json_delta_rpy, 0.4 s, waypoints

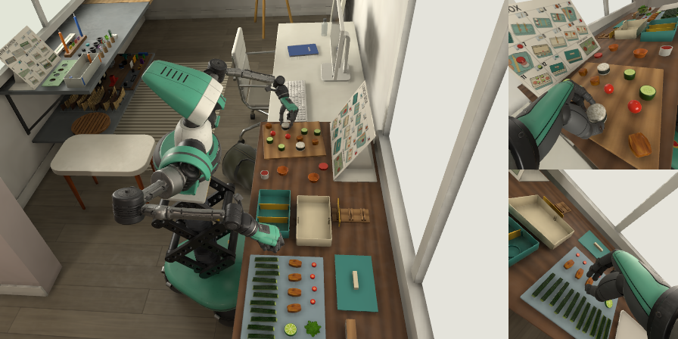R 371 -456 1056, 0 0 -100, 98 17 -1, 13, tips 15 33 125, 24 61 125, 6 61 125, -10 40 66, -21 39 59. L 395 427 897, -17 -40 -90, -78 61 -12, 26, tips 15 -18 124, 15 -73 125, 6 -44 70, -10 -40 63, -22 -39 57. Base. Camera 475 -1284 2214, -11 72 -69, 99 9 -7

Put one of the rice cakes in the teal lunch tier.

{"right": {"position": {"x": -0.3, "y": -0.1, "z": 0.3}, "grip": 0.14, "thumb": {"thumb_x": 0.0, "thumb_y": -0.2, "thumb_z": 0.0}, "index": {"index_x": 0.0, "index_y": -0.1, "index_z": 0.0}, "middle": {"middle_x": 0.0, "middle_y": -0.1, "middle_z": 0.0}, "ring": {"ring_x": 0.0, "ring_y": 0.1, "ring_z": -0.3}, "little": {"little_x": 0.2, "little_y": 0.0, "little_z": 0.0}}, "left": {"position": {"x": -1.0, "y": -6.9, "z": 30.7}, "rotation": {"roll": 0.0, "pitch": 0.0, "yaw": -1.5}, "grip": 0.11, "thumb": {"thumb_x": 0.1, "thumb_y": -2.3, "thumb_z": -0.6}, "index": {"index_x": 0.2, "index_y": 2.5, "index_z": -0.4}, "middle": {"middle_x": -0.1, "middle_y": 0.0, "middle_z": 0.5}, "ring": {"ring_x": 0.0, "ring_y": -0.8, "ring_z": -0.5}, "little": {"little_x": 0.2, "little_y": 0.1, "little_z": 0.3}}, "base": {"forward": 0.1, "left": -0.1, "turn_left": 0.0}}
